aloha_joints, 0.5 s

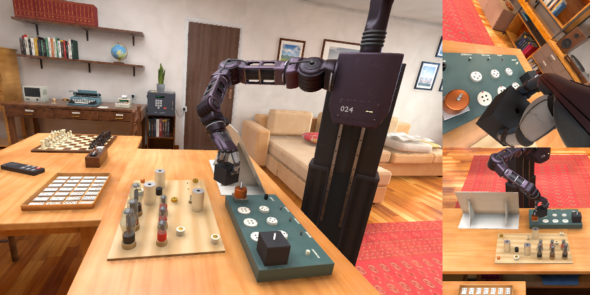R joints 44 91 -72 107 122 -46 -77, 350 -344 980, 0 -1 -100, 33 95 -1, 53, tips 13 10 105, 20 77 107, 5 74 105, -9 36 47, -18 35 43. Torso joints 784. Base. Camera 1006 -31 1259, -85 -44 -28, -48 87 8
[0.765, 1.589, -1.256, 1.871, 2.126, -0.802, -1.348, 0.66, 0.013, 0.010, 0.105, 0.020, 0.077, 0.107, 0.005, 0.074, 0.105, -0.009, 0.036, 0.047, -0.018, 0.035, 0.043, 0.784, 0.000, 0.000, 0.000]

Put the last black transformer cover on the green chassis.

[0.777, 1.528, -1.226, 1.874, 2.093, -1.045, -1.588, 0.48, 0.013, 0.029, 0.102, 0.019, 0.075, 0.107, 0.005, 0.058, 0.102, -0.009, 0.036, 0.046, -0.018, 0.034, 0.044, 0.784, 0.000, 0.000, 0.000]
